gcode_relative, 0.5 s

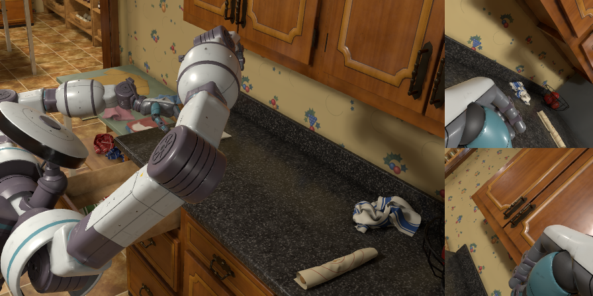R 733 -37 1435, 54 17 -82, 60 61 52, 0, tips 20 51 153, 31 65 155, 6 64 154. L 692 239 1128, -27 -92 -30, -96 28 0, 24, tips 21 -36 153, 30 -81 154, 6 -80 154. Base. Camera -215 -1171 1957, 55 68 -47, 79 -60 6

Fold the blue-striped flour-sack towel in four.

T1 G91 G1 X-4.6 Y4.5 Z11.7 A0.6 B-0.3 C-0.6 S0.0
T2 G91 G1 X1.5 Y-4.3 Z0.1 A-0.5 B0.1 C0.9 S24.5
